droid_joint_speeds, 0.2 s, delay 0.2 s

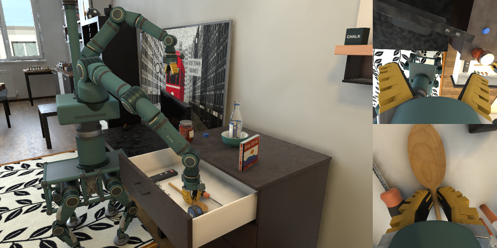R joints 73 84 27 45 -51 43 -138, 359 -680 12, 0 0 -100, -98 -17 0, 9. L joints -35 43 -5 89 -16 59 40, 531 -74 491, 0 0 -100, 0 -100 0, 87. Torso joints 74. Camera -99 -1577 653, 42 86 -28, 90 -44 -1

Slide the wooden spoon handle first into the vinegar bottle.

[0.05, -0.33, -0.06, 0.46, -0.02, -0.08, 0.19, 0.91, 0.00, -0.01, 0.00, 0.02, 0.00, -0.01, 0.00, 0.00, 0.000]
